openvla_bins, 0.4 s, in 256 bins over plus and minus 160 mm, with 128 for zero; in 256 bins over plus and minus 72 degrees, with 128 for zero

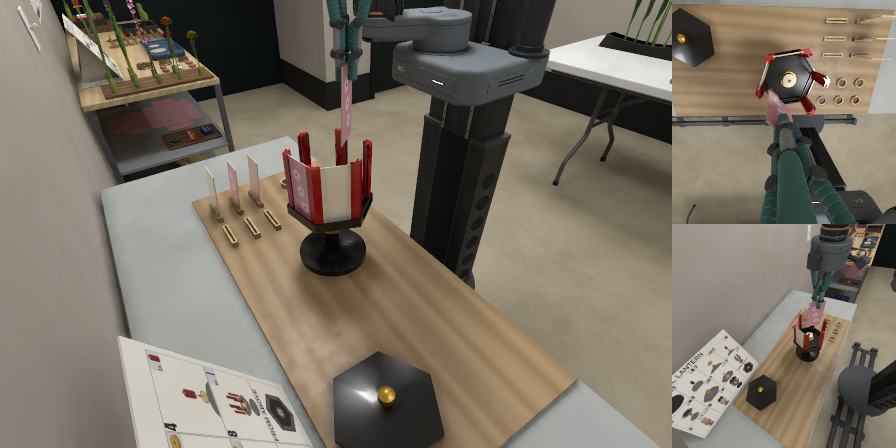R 15 -241 589, 0 81 59, -96 -15 21, 6. Base. Camera 594, -3 -77 -63

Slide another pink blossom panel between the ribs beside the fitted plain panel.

148 137 129 127 132 131 1 128 128 128
